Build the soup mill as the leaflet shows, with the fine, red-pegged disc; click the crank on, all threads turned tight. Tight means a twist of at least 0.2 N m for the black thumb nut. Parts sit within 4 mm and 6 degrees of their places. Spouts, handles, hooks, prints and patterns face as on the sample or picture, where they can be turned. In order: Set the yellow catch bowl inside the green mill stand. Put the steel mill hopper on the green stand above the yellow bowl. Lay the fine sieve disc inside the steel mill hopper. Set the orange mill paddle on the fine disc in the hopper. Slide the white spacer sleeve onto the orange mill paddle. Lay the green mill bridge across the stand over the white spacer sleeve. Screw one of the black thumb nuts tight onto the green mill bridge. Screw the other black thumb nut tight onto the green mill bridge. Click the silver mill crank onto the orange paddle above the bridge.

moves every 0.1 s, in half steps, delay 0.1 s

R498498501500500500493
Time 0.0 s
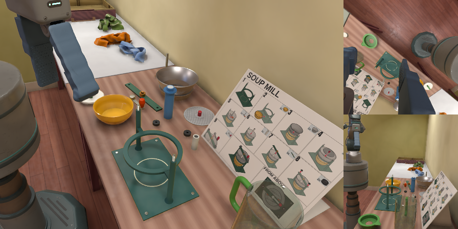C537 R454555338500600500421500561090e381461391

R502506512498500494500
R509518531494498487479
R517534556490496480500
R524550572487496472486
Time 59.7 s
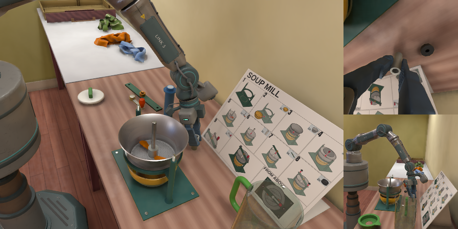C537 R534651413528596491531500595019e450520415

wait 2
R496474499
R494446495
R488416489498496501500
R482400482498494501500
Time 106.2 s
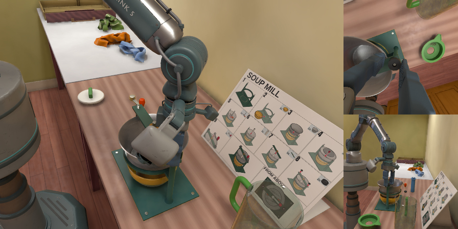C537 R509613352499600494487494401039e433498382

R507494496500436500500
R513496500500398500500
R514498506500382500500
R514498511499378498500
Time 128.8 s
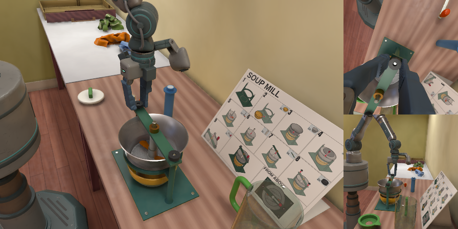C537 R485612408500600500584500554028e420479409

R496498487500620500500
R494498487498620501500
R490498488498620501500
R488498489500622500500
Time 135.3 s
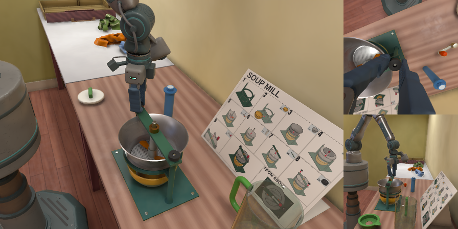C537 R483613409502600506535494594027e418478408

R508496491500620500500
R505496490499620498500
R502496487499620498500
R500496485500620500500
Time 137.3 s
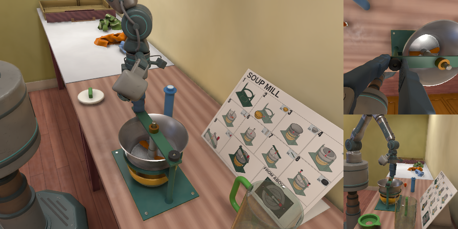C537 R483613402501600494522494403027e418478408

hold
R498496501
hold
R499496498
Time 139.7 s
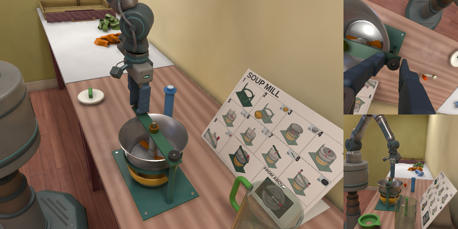C537 R479613409496600504430494571039e418477408

R488496483500378500500
R494498481498378501500
R499498482498380501500
R501498483498380501500
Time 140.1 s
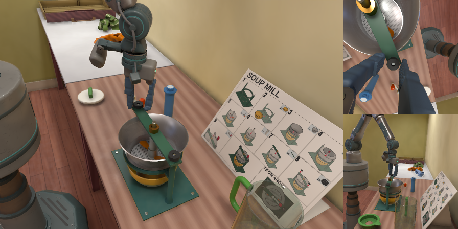C537 R477613406494600500400494492039e418478408

R505496482500378500500
R508496485500378500500
R511498488499386498461
R507500496499428498500
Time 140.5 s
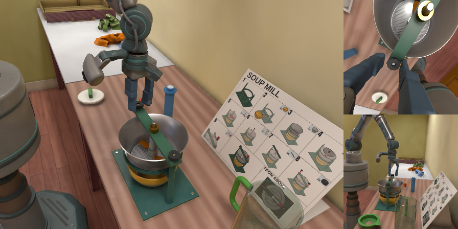C537 R479612403496600495441494419039e418478408

R502500501498472501500
R498498501498496501500
hold
hold
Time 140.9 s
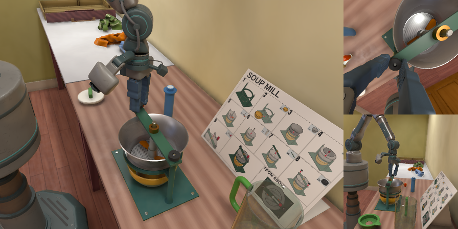C537 R480613403497600494461494408027e418478408

R492498502500550500500
R488498508500598500500
R486498510500622500500
R489498512500622500500
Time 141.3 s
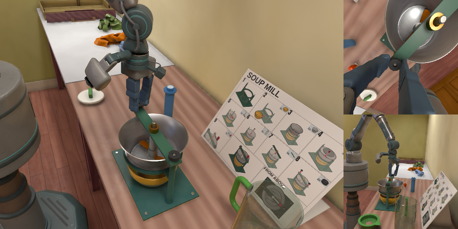C537 R479613404495600496425494434027e419478408

R491498513500622500500
R494498514502622499500
R498498515502622499500
R500498515502620499500
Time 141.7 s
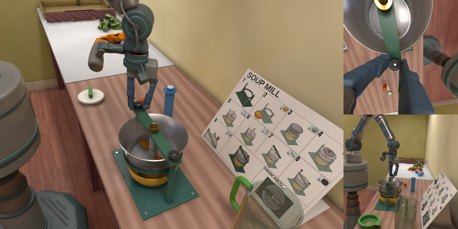C537 R478613407494600500401494514027e419478408

R504498513502620499500
R506498513502618499500
R505498509502590499500
R504498505502560499500
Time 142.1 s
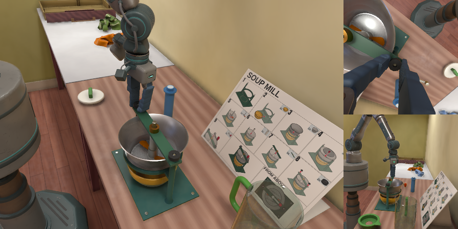C537 R480613409496600505444494583027e419478408

R501498504502544499500
R501498504499542498500
R501498502499540498500
R502498501500546500500
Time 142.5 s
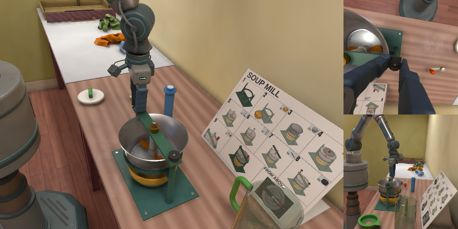C537 R481613409498600506474494596027e418478408

R507498502500572500500
R510498499500602500500
R511498497500618500500
R511498495499622498500
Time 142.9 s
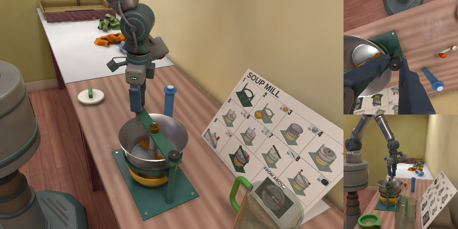C537 R483613409501600506531494595027e418478408

R508498491499622498500
R507498489500622500500
R504498486500622500500
R500498485500622500500
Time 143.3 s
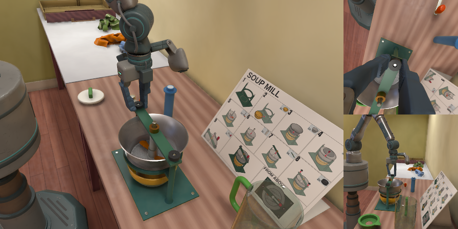C537 R485613407505600503592494538027e418478408

R497498484498622501500
R493498485498622501500
R490498486500622500500
R488498487500622500500
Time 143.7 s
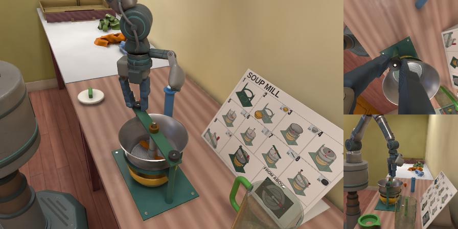C537 R485613404506600497588494454027e418478408

R484498490501622502500
R483498493501614502500
R488498495501574502500
hold
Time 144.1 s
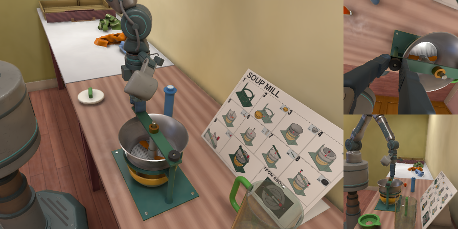C537 R483613403502600494526493404027e418478408

R496498499
hold
R496498499500500500512
hold
hold
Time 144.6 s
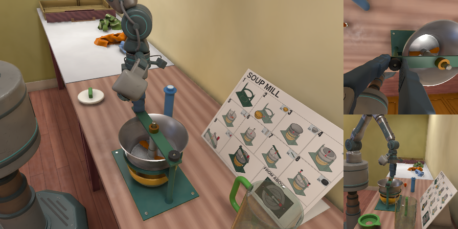C537 R483613402502600494521493402028e418478408

hold
hold
R497496497
R499496496500492500500
R506496498500452500500
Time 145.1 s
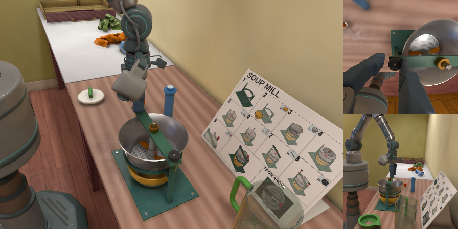C537 R482613402501600494522493403039e418478408

R512496505500408500500
R513496509500384500500
R510496514500378500500
R507498515500378500500
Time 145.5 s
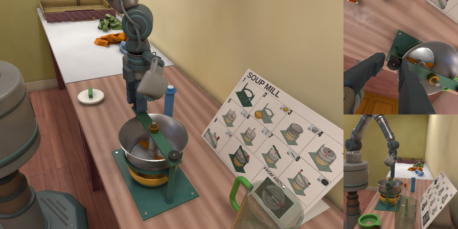C537 R485612403504600496576494435039e418478408

R503498518502378499500
R499498519502378499500
R497496518502378499500
R493496517500380500500
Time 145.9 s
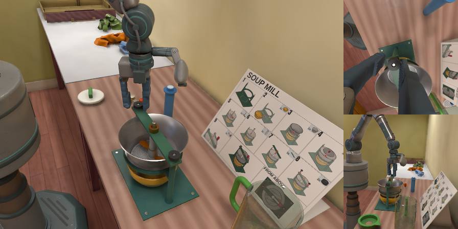C537 R486613407505600501598495517039e419478408

R488496516501380498500
R483498513502378499500
R482498510500378500500
R481498506500378500500
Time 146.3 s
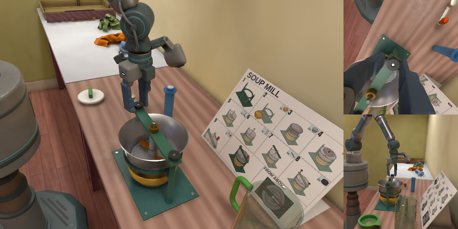C537 R484612410503600505551494586039e418478408

R480498504500378500500
R479496498500378500500
R479496494501380502500
R480496489501380502500
